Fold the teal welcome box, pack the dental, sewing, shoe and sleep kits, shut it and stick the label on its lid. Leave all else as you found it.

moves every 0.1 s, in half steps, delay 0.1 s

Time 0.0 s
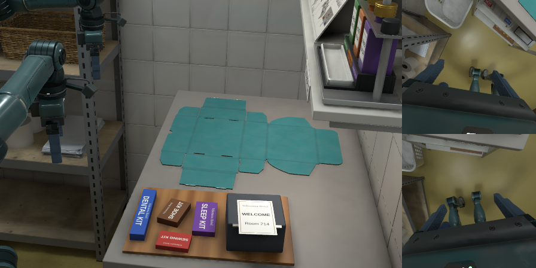C528 R424651506500600500521500402110e412609432 L427649616501600501521501402110e355605634

hold
R500494500 L500494500
R500480500e500482500 L500480500e500482500
R500464500e500464500 L500464500e500464500
R500456500e500454500 L500454500e500454500
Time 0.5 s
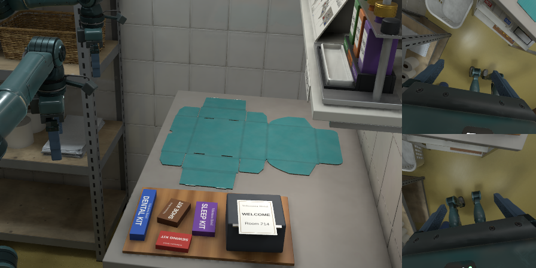C528 R424646506500600500521500402110e412605432 L427643616501600501521500402110e355602634

R500458500e500458500 L500458500e500458500
R500468500e500464500 L500468500e500464500
R500484500e500480500 L500484500e499480502
hold
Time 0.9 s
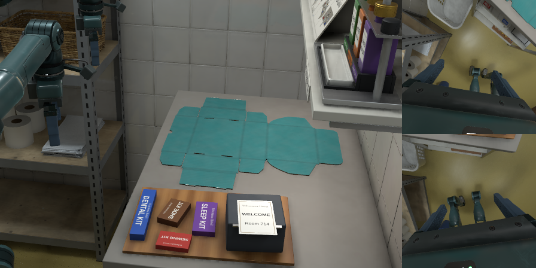C528 R424640506500600500521500402110e412598432 L427638616501600501521501402110e355594634

hold
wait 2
R500498500
R499500502502500501500
R495502506505502504500
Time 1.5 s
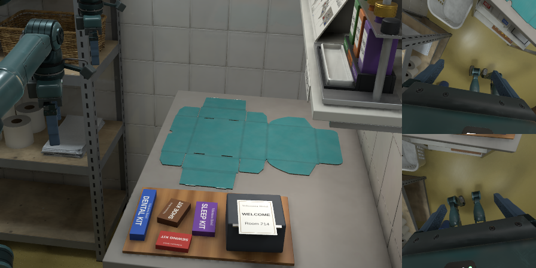C528 R424640506500600501521501402110e412598432 L427638616501600501521500402110e355595634

R487504512506506508500
R479504521509510514500
R471504530514514520500e503506500
R464502535519518524500e503508497
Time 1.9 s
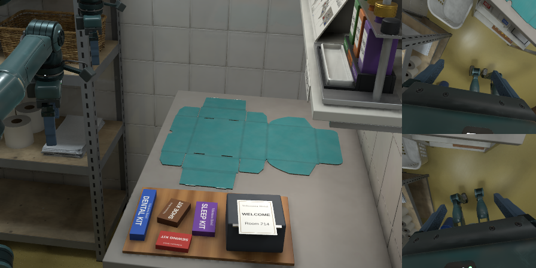C528 R419641510491599508514509401110e413599432 L427638616501600501521500402110e355594634

R459500541521524531500e504514495
R452494549523528538500e504518495
R447486555524532545500e504520495
R446476559525536551500e505522494
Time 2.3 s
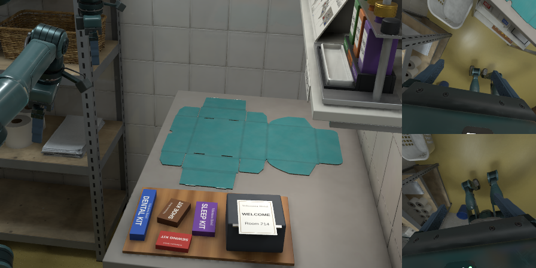C528 R411641519472593525494524403110e413602432 L427638616500600501521501402110e355595634

R449464562524542558500e507528495
R454450566522546567500e505528494
R461438567520550578500e504528493
R476424564516552585500e504530493
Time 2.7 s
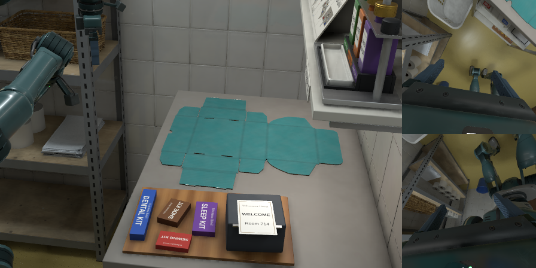C528 R400630534445563555447525419110e415608431 L427638616500600501521500402110e355594634

R494416561512552593500e505534497
R517410557509552600500e504536493
R540410551504552609500e502536491
R564414542500550616500e501536490
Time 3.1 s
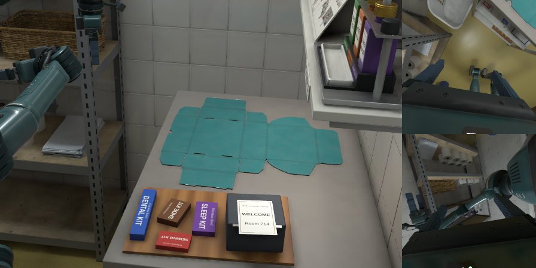C528 R403611546442516580419477446110e415615430 L427638616501600501521500402110e355594634

R590428533498548625500e501542493
R614448525495546634500e499544492
R631474513494542638500e499542492
R642502504493538642500e496538489
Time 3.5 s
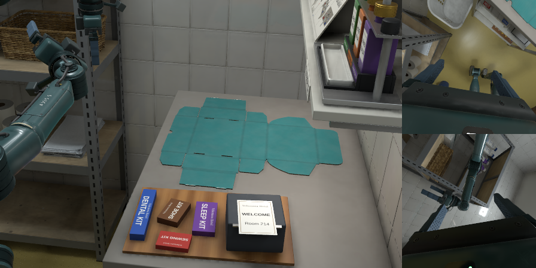C528 R425600551477478595462412471110e415623428 L427638616501600501521500402110e355594634

R642534498493534645500e497536492
R624558507492530644500
R582560534484524629500
R536548563477520612500
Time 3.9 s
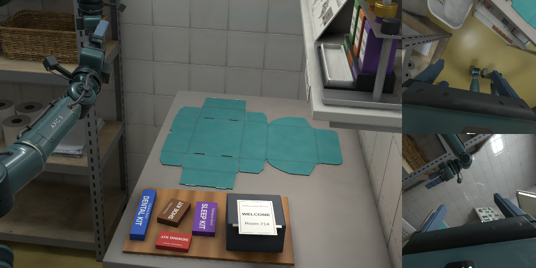C528 R449608552517481597543413476110e416626429 L427638616500600501521501402110e355595634

R505546571472520600500e520442560
R489556562468524594500e516438564
R480562544468530589500e509432563
R469568526465536583500e503434561
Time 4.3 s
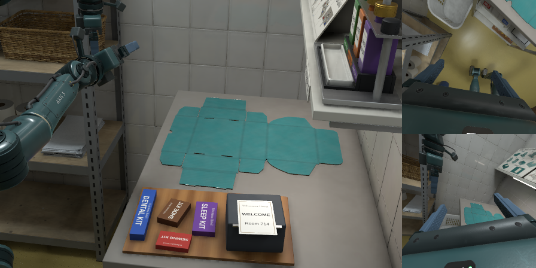C528 R449621566533525591591465477110e419614442 L427638616501600501521501402110e355594634

R462568510461542575500e497434558
R457566495461546567500e491432556
R456560478460548558500e488440553
R462556462460552550500e486448546
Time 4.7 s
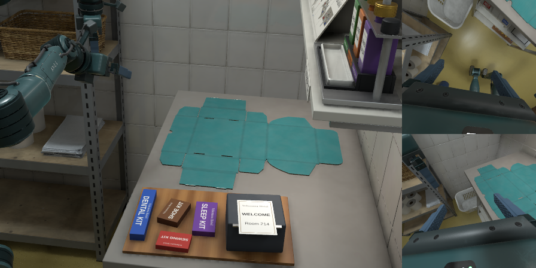C528 R441635566536566566587502451110e418600454 L427638616501600501521501402110e355594634

R478552443462554544500
R502550428466554539500
R520550416470550538500e504512501
R526550412473546537500e509528489
